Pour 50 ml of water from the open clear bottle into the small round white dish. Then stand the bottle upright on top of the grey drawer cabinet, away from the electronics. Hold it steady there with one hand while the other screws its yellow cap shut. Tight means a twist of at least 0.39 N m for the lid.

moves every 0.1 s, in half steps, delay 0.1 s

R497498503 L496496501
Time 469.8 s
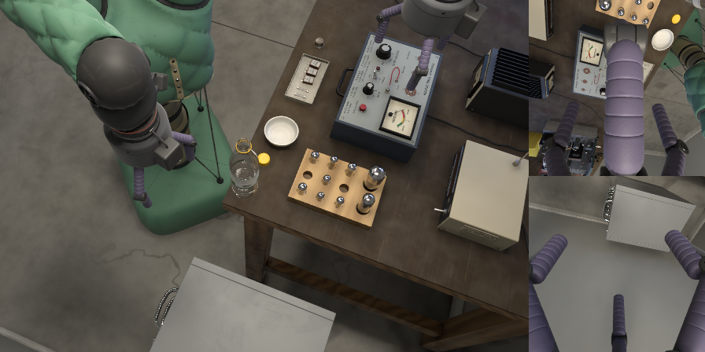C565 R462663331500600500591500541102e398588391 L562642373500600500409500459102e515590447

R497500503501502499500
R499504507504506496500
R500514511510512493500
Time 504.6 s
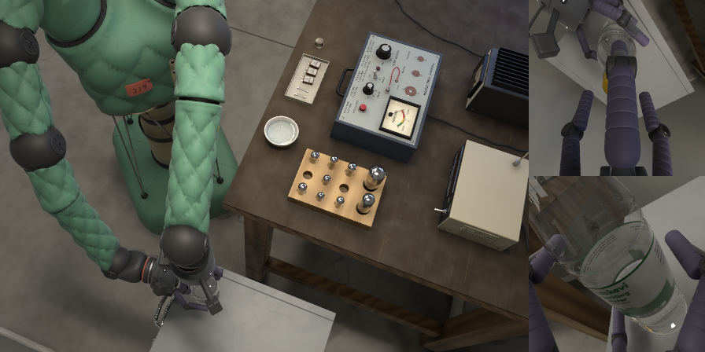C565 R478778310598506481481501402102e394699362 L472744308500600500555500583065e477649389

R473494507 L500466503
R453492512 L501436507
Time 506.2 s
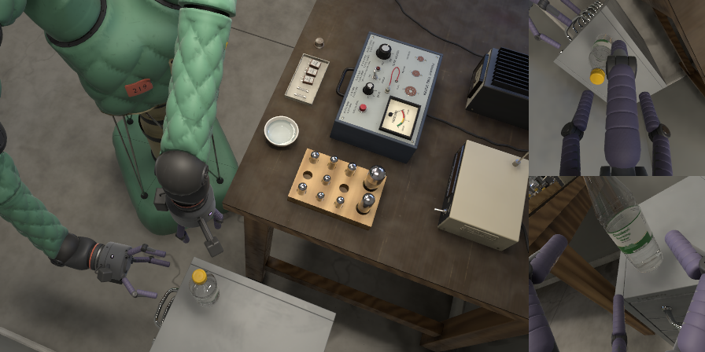C565 R449770316598506481481501402102e371686359 L473717328500600500555500583065e484614405

hold
R503496503
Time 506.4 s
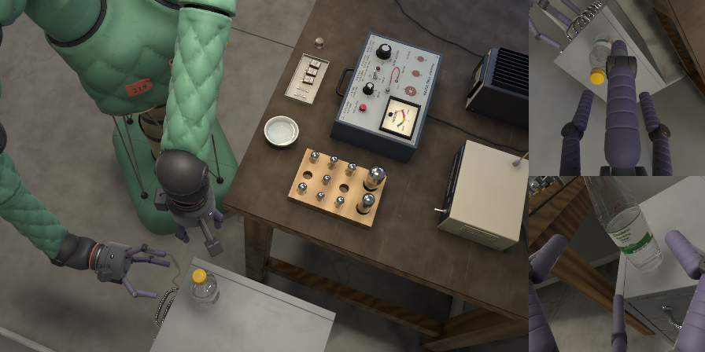C565 R449770316598506481481501402102e371686359 L473717328500600500555500583065e484614405

hold
hold
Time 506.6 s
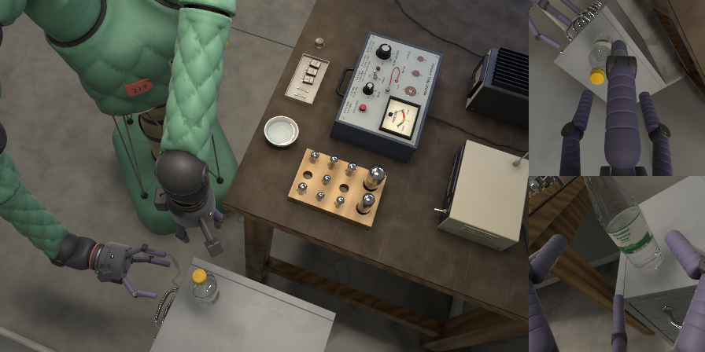C565 R449770316598506481481501402102e371686359 L473717328500600500555500583065e484614405

hold
hold
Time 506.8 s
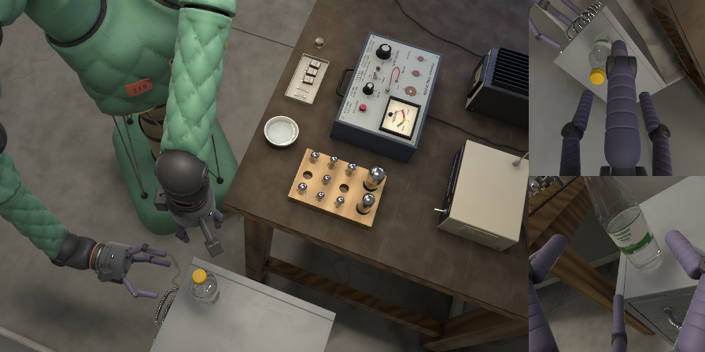C565 R449770316598506481481501402102e371686359 L473717328500600500555500583065e484614405

hold
hold
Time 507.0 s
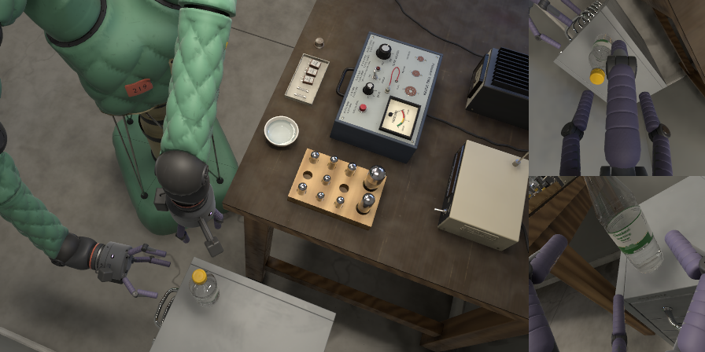C565 R449770316598506481481501402102e371686359 L473717328500600500555500583065e484614405

hold
hold
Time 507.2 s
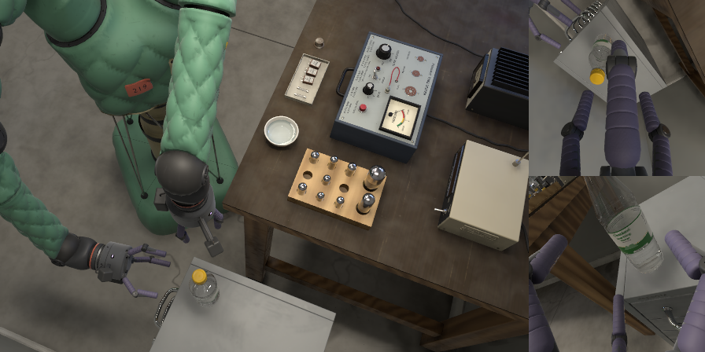C565 R449770316598506481481501402102e371686359 L473717328500600500555500583065e484614405

hold
hold
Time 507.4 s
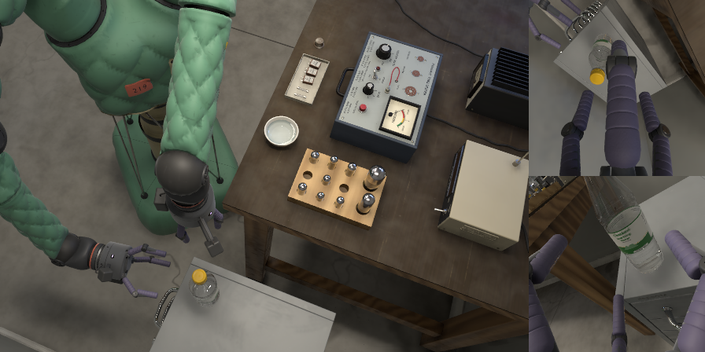C565 R449770316598506481481501402102e371686359 L473717328500600500555500583065e484614405

hold
hold
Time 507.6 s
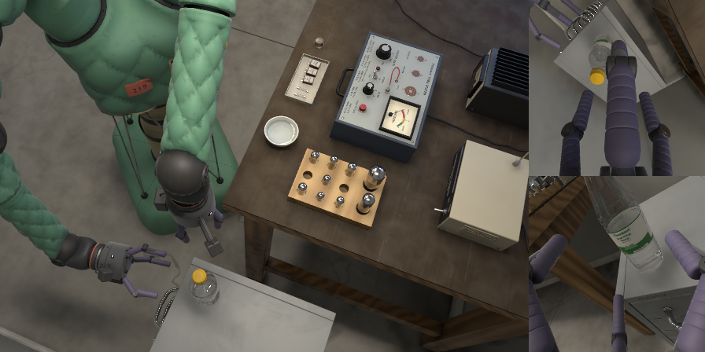C565 R449770316598506481481501402102e371686359 L473717328500600500555500583065e484614405

hold
hold
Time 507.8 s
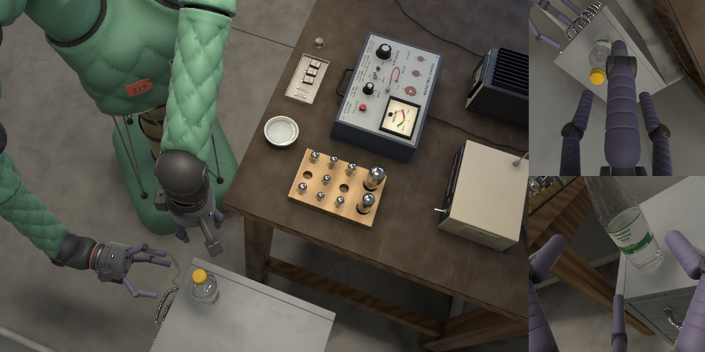C565 R449770316598506481481501402102e371686359 L473717328500600500555500583065e484614405

done
